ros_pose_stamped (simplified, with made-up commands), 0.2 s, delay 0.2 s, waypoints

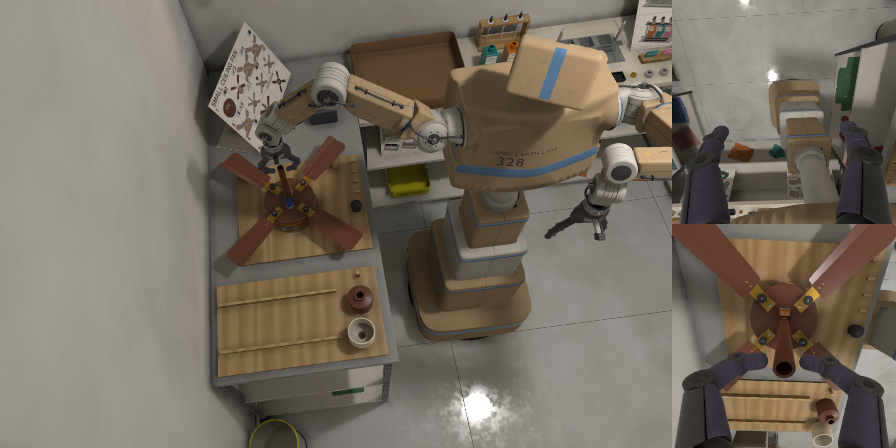R -103 -722 265, 0 0 -100, -1 100 0, 32, tips 0 -25 130, 0 24 131. L 282 91 363, 0 0 -100, 0 -100 0, 126, tips 0 75 146, 0 -74 147. Base. Camera 881 -551 1754, -46 -1 -89, 11 99 -7
right_pose: {position: {x: -0.1032, y: -0.7216, z: 0.2645}, orientation: {x: 0.005, y: -1.000, z: 0.000, w: 0.001}}
right_gripper: {position: 0.0322}
right_thumb: {thumb_x: 0.0000, thumb_y: -0.0249, thumb_z: 0.1300}
right_index: {index_x: 0.0000, index_y: 0.0239, index_z: 0.1307}
left_pose: {position: {x: 0.2817, y: 0.0913, z: 0.3629}, orientation: {x: -1.000, y: 0.000, z: 0.001, w: 0.001}}
left_gripper: {position: 0.1261}
left_thumb: {thumb_x: 0.0000, thumb_y: 0.0746, thumb_z: 0.1460}
left_index: {index_x: 0.0000, index_y: -0.0741, index_z: 0.1465}
base: {forward: 0.0000, left: 0.0000, turn_left: 0.000}

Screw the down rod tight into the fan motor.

right_pose: {position: {x: -0.1040, y: -0.7218, z: 0.2646}, orientation: {x: 0.465, y: -0.885, z: -0.001, w: 0.001}}
right_gripper: {position: 0.0319}
right_thumb: {thumb_x: 0.0000, thumb_y: -0.0250, thumb_z: 0.1300}
right_index: {index_x: 0.0000, index_y: 0.0237, index_z: 0.1306}
left_pose: {position: {x: 0.2823, y: 0.0914, z: 0.3637}, orientation: {x: -1.000, y: 0.000, z: 0.000, w: 0.000}}
base: {forward: 0.0003, left: -0.0003, turn_left: 0.000}
